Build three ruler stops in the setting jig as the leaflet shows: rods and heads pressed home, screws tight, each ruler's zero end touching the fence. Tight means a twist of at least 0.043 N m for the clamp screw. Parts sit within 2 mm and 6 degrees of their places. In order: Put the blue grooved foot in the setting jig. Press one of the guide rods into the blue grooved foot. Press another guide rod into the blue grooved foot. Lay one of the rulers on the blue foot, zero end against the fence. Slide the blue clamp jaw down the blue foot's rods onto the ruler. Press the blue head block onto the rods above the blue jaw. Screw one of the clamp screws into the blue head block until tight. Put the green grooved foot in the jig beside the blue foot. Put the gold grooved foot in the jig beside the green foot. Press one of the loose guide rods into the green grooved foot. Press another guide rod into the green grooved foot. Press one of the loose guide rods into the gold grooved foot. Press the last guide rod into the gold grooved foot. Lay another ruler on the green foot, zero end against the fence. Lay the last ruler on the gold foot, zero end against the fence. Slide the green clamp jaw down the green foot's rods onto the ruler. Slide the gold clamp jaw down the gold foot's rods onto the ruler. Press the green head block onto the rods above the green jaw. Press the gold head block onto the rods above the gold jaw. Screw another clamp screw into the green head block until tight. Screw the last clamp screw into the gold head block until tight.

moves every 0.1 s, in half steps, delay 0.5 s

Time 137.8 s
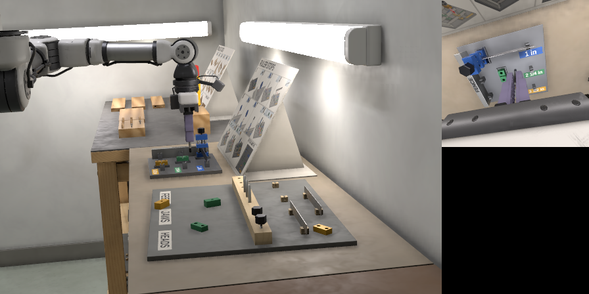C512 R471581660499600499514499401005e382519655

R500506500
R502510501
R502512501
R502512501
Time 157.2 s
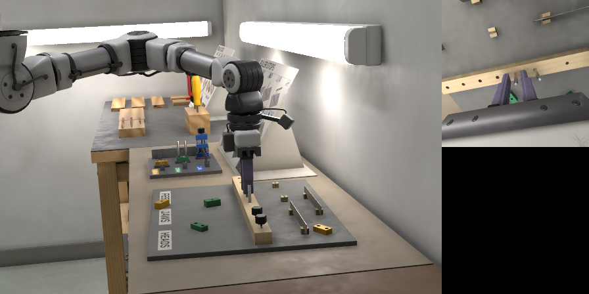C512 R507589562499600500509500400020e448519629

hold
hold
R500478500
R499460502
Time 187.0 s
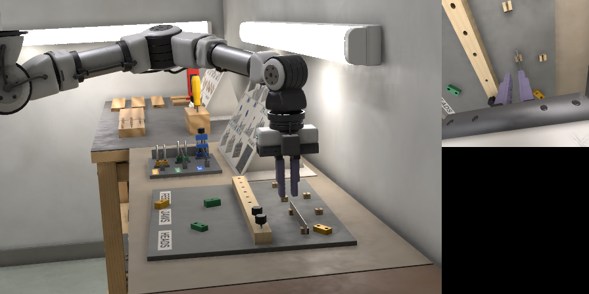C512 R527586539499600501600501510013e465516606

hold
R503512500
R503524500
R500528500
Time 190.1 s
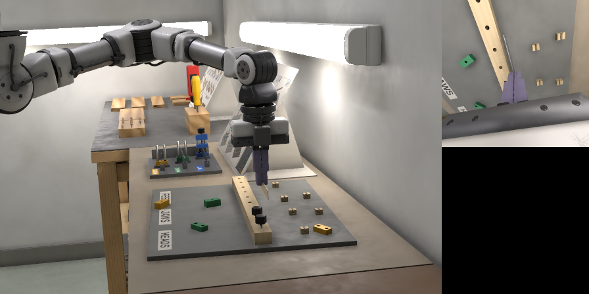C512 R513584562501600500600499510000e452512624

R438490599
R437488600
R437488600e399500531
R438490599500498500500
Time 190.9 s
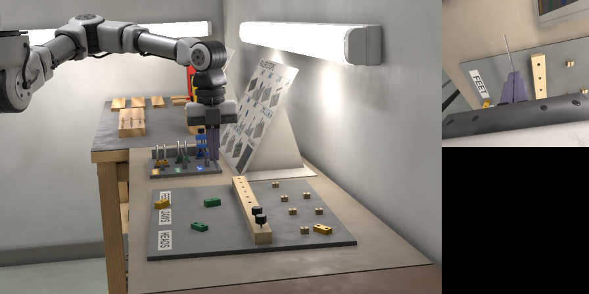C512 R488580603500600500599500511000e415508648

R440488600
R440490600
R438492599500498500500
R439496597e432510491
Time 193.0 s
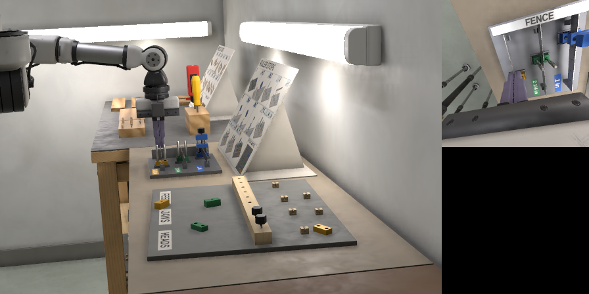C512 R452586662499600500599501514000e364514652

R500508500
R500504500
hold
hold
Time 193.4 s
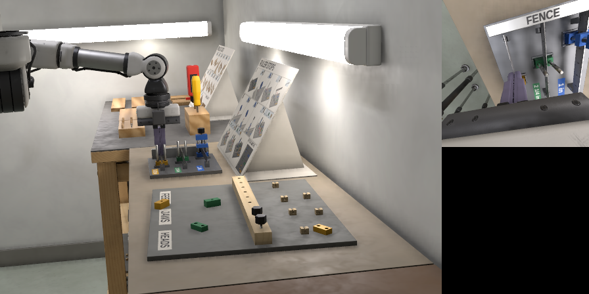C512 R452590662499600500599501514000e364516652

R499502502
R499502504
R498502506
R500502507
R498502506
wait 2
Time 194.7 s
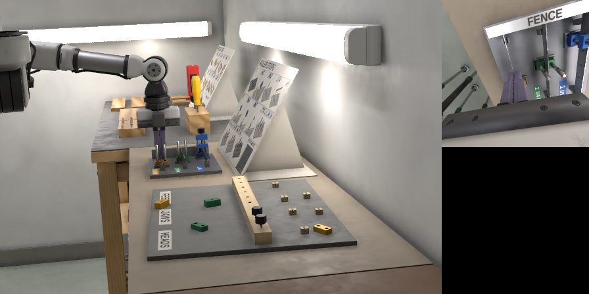C512 R452591662499600500599501514000e364517652

R500476500
R498450499500502500500
R499422492500508500500
R497410480500516500536
R496412455500520500500
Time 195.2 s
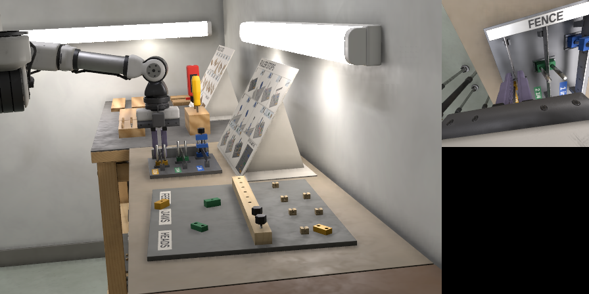C512 R452591663499600500599501514010e364518652

R493428430500520500500
R490462407500520500500e484482491
R491490396500522500500
R499510389499522502500
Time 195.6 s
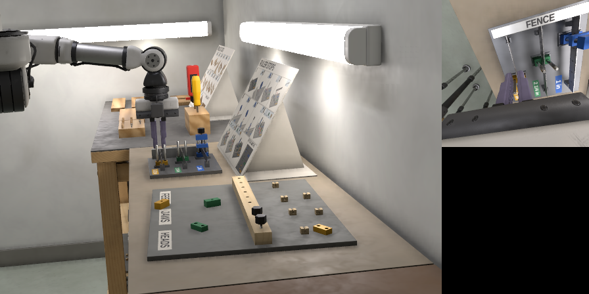C512 R452583663499600500599501512010e364513651

R507516388499520502500
R517520388497520500500
R520520390498522499500
R526520392498522499500
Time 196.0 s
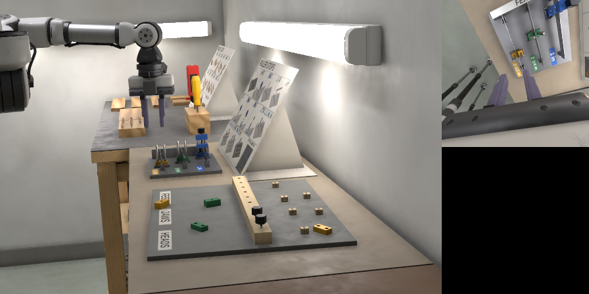C512 R450568650500600501600500498037e361505649

R529520392500520500500
R533518392500520500500e596504512
R533518392498522499500
R535518394497522500500
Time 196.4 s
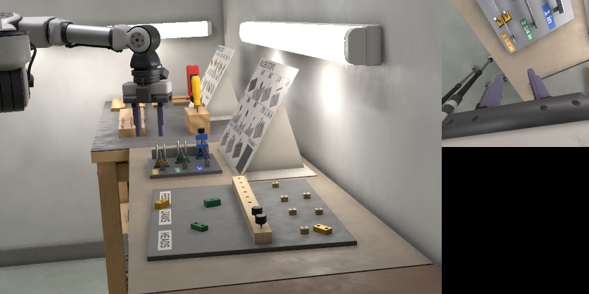C512 R451571628499600501599501483046e365504650

R537518395499520502500
R541518396500520500500
R541518396498520499500
R541518396498522499500
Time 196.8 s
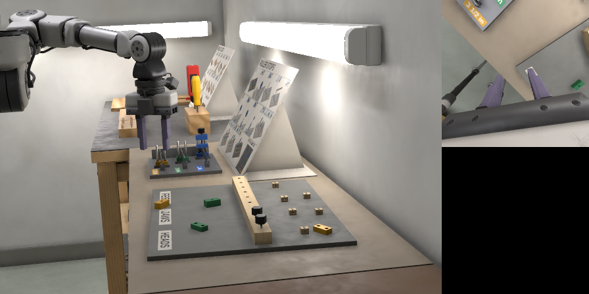C512 R457575606500600501595501469046e381504652

R541518396498522499500
R541518396500522500500e621518449
R540518397500520500500
R540520397500520500500
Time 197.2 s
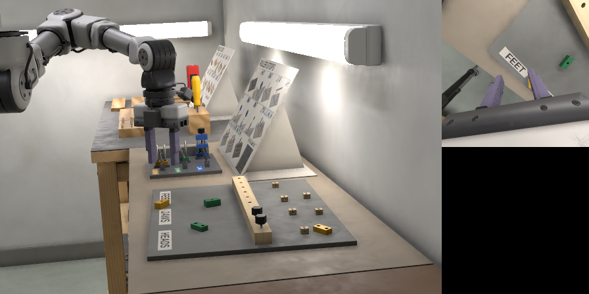C512 R464579584499600501589501455046e405504650

R540522397498520499500
R539524399498520499500
R537524408498520499500
R528526429498516499500
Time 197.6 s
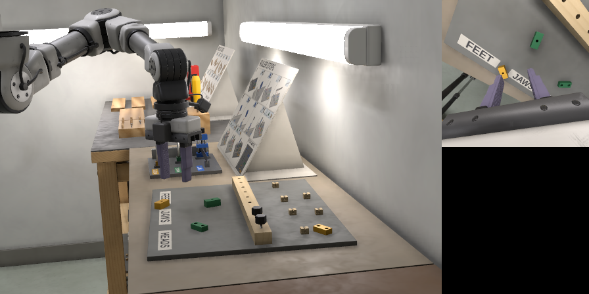C512 R472582563499600501582501442046e430506640

R518524453498510499500
R508516479
R503506492501502498500
hold
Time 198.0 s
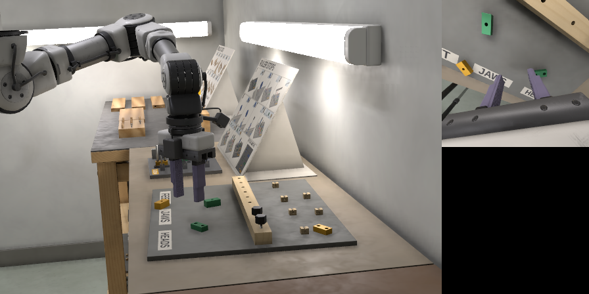C512 R479587542499600501573501431046e450509625

hold
hold
hold
R502510501
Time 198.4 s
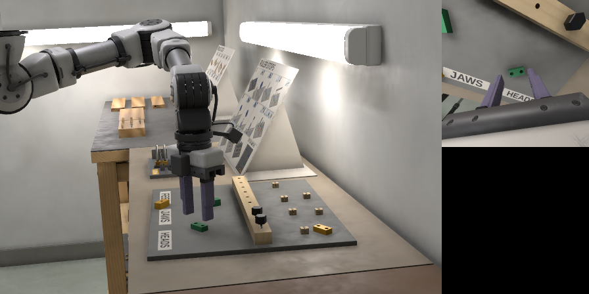C512 R483591531499600500567501426046e459513615

R503522500499498502500
R501528498
R498524499
hold
R500504500
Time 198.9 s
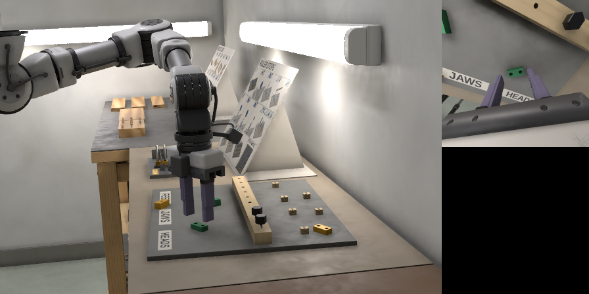C512 R483592531500600501567501425046e459513615

hold
R500500500500500500460
R500500500500500500460
R500500500500500500460
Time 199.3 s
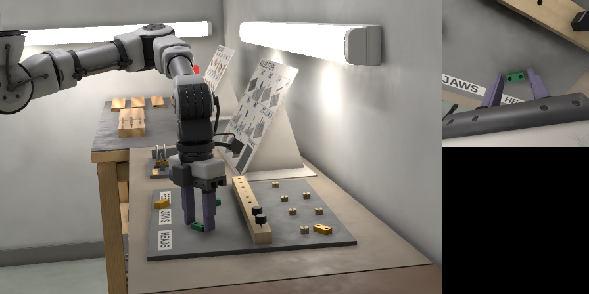C512 R484596531499600500567501426046e460515615

R500500500500500500462
hold
hold
hold
hold
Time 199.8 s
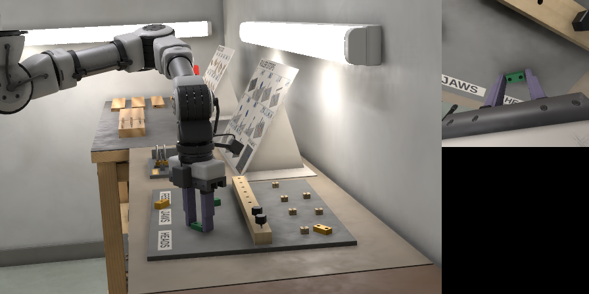C512 R484597531499600500567501426032e460516615

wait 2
R500488503
R500476507500498500500
R496474525500494500500
R492480547500488500500
R490484577500484500500
R487482598500480500500
R485482609500478500500e415486576
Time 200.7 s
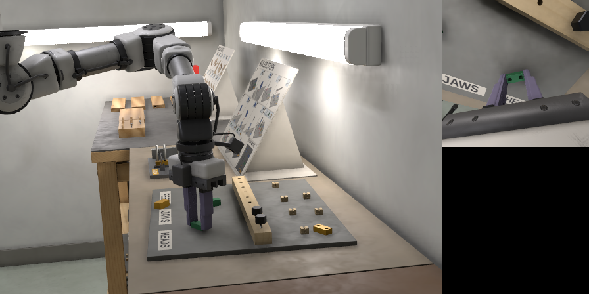C512 R484595531499600500567501426031e459515615

R484484611500476500500e409494574
R483486612502476501500e404490568
R485486614502476501500
R485488614502478501500
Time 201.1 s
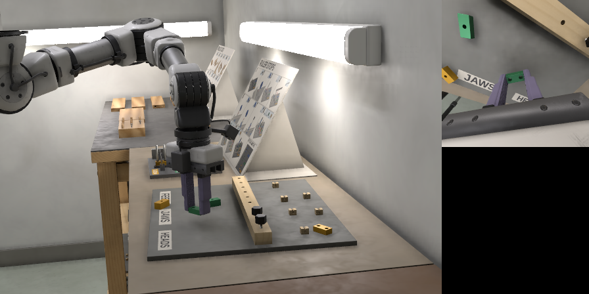C512 R482591543500600500573500432031e453512622

R485488614500478500500
R483488612500478500500
R483486612500476500500
R485486614502476501500
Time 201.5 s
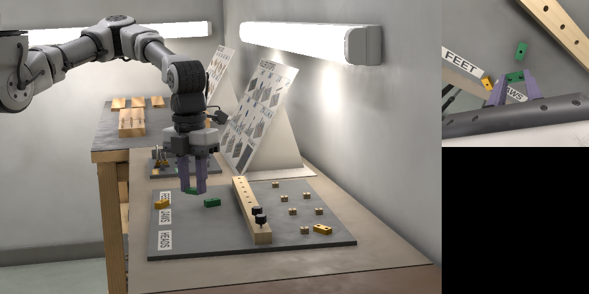C512 R479588565500600500584500445031e435509638

R485486614502476501500
R485486614500478500500
R485486614500478500500e426504509
R485486614502476501500
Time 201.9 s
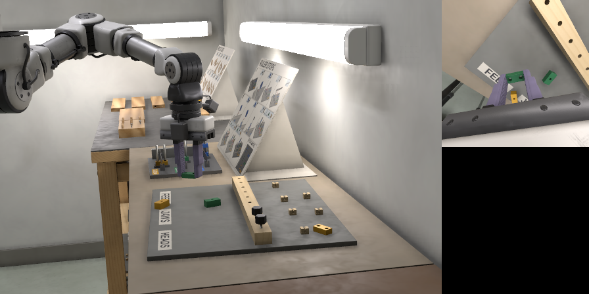C512 R476585588500600500591500459031e415507648

R484488611502476501500
R483486612503476500500
R483486612501476498500
R485488614500476500500
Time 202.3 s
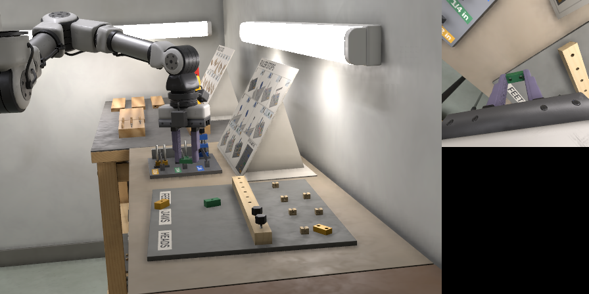C512 R473582611500600499597500474031e397505651

R485490614500478500500
R486494612502478501500
R485496604502480501500
R489504582500482500500
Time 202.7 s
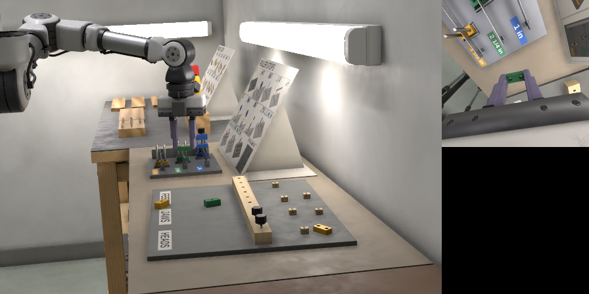C512 R470579634499600500600501491031e385506652

R494510555501488498500
R497510528
R498504509502498501500
hold
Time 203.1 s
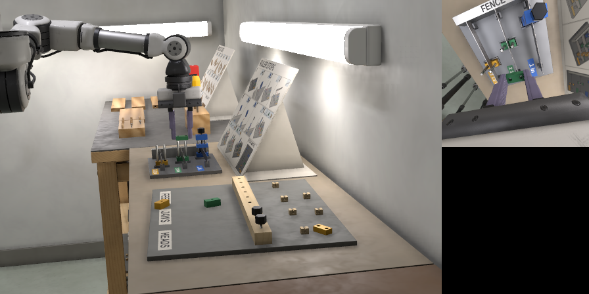C512 R468578657499600500600501507031e379506652

R501500498500500500500
hold
R501504498
R501510498
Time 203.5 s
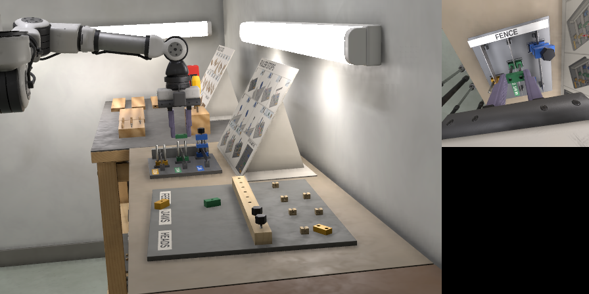C512 R466579667500600500599500514031e378508653

R501514498
R501516498
R500512500
hold
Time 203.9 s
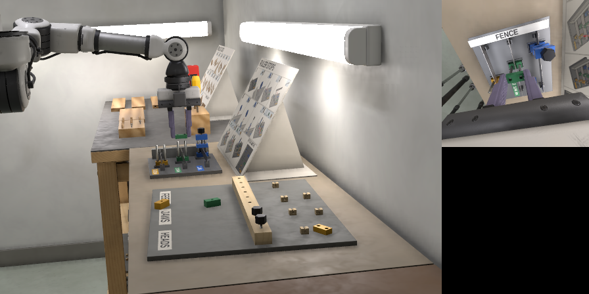C512 R466579666499600500599501514031e378508653

hold
R500500500
hold
R500502500
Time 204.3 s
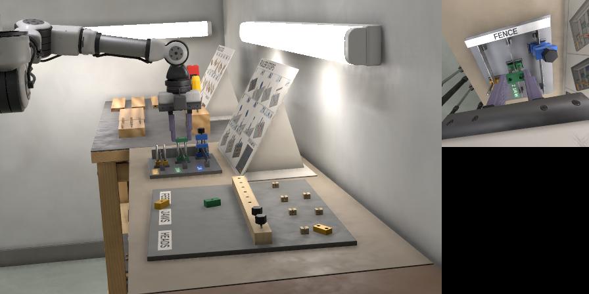C512 R466582666499600500599501514031e379509653

R500512500e498514503
R498522499
R498528499
R500528500
R500518500
hold
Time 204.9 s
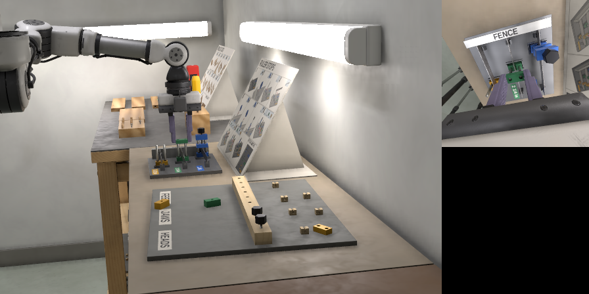C512 R466582666499600500599501514031e379509653

hold
hold
hold
hold
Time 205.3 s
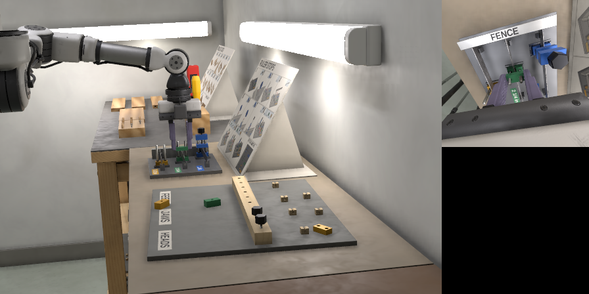C512 R466588666499600500599501514031e379513654

R500500500500500500510
R500500500500500500505
hold
hold
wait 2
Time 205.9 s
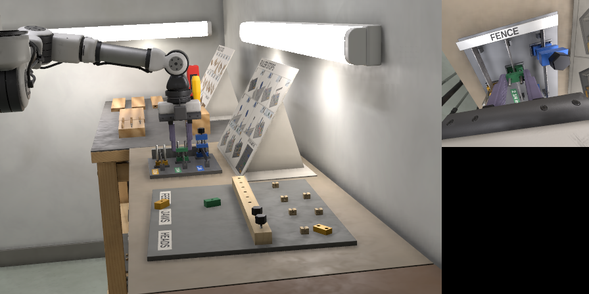C512 R466588666499600500599501514031e379513654

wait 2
R500480500
R500460500
R502454497
R506464489500502500500
R516480469500506500500
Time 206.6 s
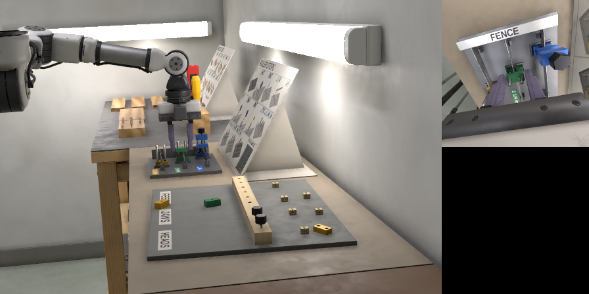C512 R466588666499600500599501514036e379513654

R527490448500512500510
R540498423500516500500
R550502407500520500500
R554504398500522500500
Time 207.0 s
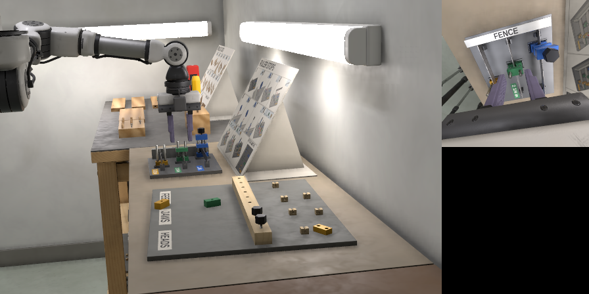C512 R466581666500600500599500514036e378510653

R553506397500522500500
R553506397500520500500
R553508397500520500500
R553508397498522499500
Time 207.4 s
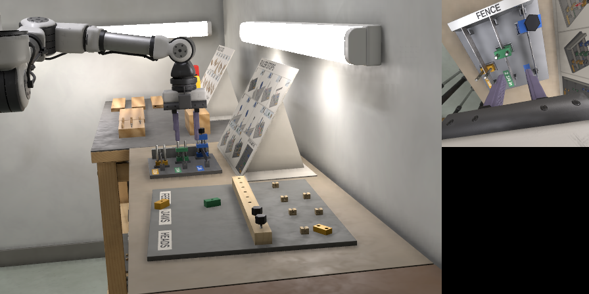C512 R472579654500600500600500505045e382508653

R553508397498522499500e580512487
R553506397498522499500e582516484
R553506397500522500500
R554506398500522500500
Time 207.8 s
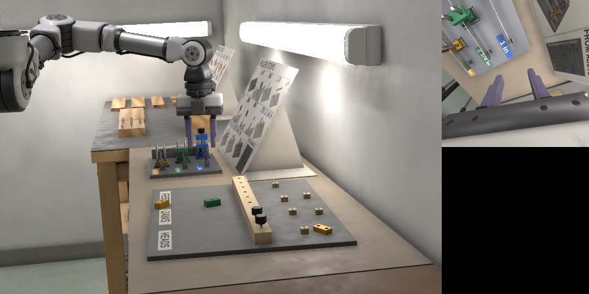C512 R483580633499600501600501490046e395507652

R554508398500520500500
R554508398500520500500
R554506398498522499500
R553506397498522499500
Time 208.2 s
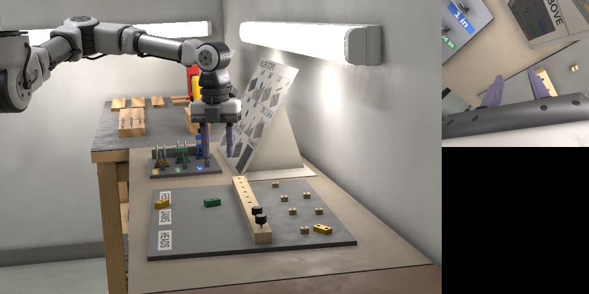C512 R493582612500600500597500475046e410509649

R553506397500522500500
R553508397500522500500
R554506398500520500500
R554506398498520499500
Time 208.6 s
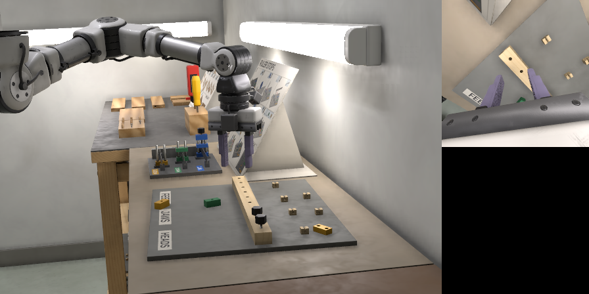C512 R504583591499600501592501461046e429510642

R554506398500522497500
R553508397500522497500
R553508397501522498500
R554508398500520500500
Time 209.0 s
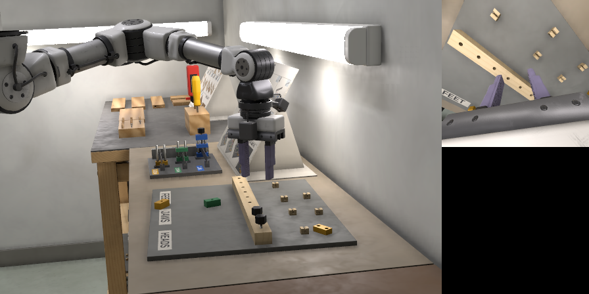C512 R514585570499600500585501447046e446512630

R554510398500520500500
R552514401498520499500
R547516408500520497500
R538518429500516497500
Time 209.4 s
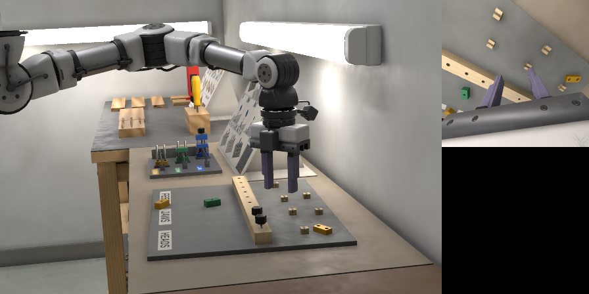C512 R525586549500600500576501435046e460515614

R526520452501512498500
R514514478
hold
R502500501498500499500
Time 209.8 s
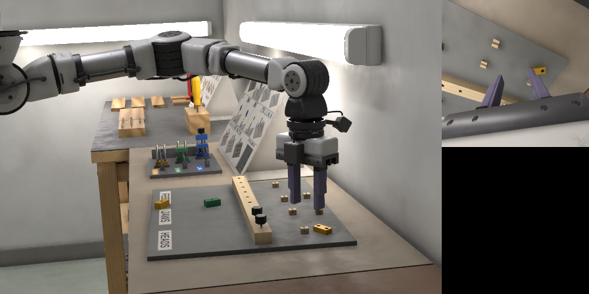C512 R535588529499600500566501425046e470519593

hold
hold
R500510500
R500522500
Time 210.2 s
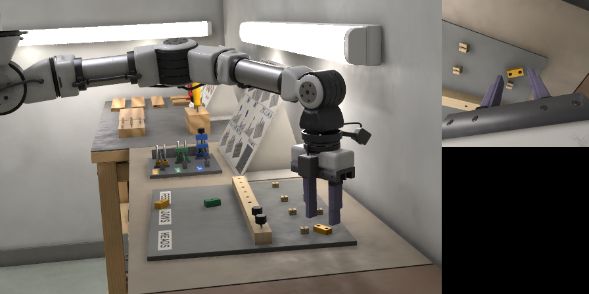C512 R539592520500600501561501421046e474523580

R500526500
R500520500
R500512500
hold
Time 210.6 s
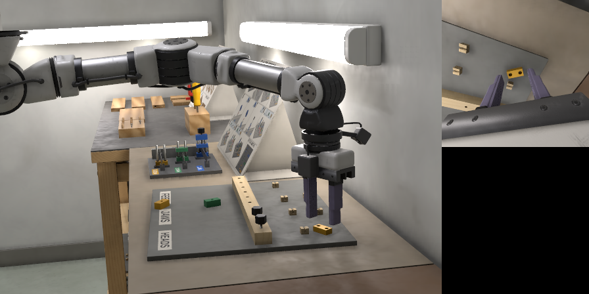C512 R539592520500600501561500421046e474523581

hold
R500500500498500499460
R500500500498500499460
R499500502500500500460
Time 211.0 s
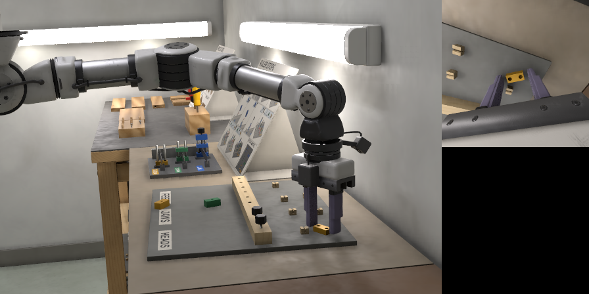C512 R539596520500600501561500421046e474525581

hold
R500500500500500500461
hold
hold
